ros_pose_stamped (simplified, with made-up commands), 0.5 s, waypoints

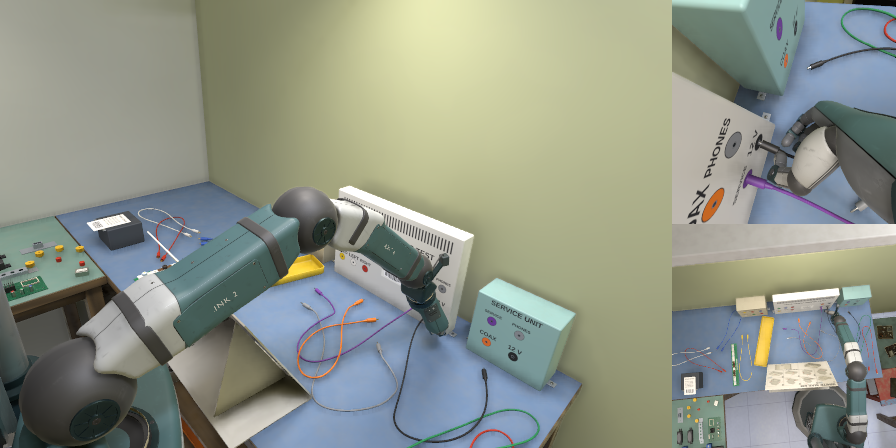R 761 247 57, 37 70 -61, 22 -70 -68, 4, tips 18 33 106, 18 61 108, 6 44 74. Base. Camera 157 -439 720, 39 81 -43, 91 -41 5
pose: {position: {x: 0.7614, y: 0.2467, z: 0.0572}, orientation: {x: -0.897, y: -0.028, z: -0.219, w: 0.383}}
gripper: {position: 0.0044}
thumb: {thumb_x: 0.0178, thumb_y: 0.0329, thumb_z: 0.1064}
index: {index_x: 0.0180, index_y: 0.0610, index_z: 0.1084}
middle: {middle_x: 0.0065, middle_y: 0.0435, middle_z: 0.0740}
base: {forward: 0.0000, left: 0.0000, turn_left: 0.000}

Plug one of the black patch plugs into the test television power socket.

pose: {position: {x: 0.7607, y: 0.2477, z: 0.0581}, orientation: {x: -0.897, y: -0.027, z: -0.219, w: 0.383}}
gripper: {position: 0.0000}
thumb: {thumb_x: 0.0178, thumb_y: 0.0356, thumb_z: 0.1064}
index: {index_x: 0.0192, index_y: 0.0525, index_z: 0.1081}
middle: {middle_x: 0.0065, middle_y: 0.0437, middle_z: 0.0738}
